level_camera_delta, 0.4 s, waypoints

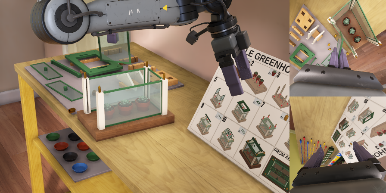R 228 427 1012, 35 92 -15, 39 0 92, 94. L -99 439 1389, 6 99 9, -36 10 -93, 7. Base. Camera 688, 0 42 91, 100 0 0

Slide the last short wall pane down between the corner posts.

R500500500 L464483418495558506493
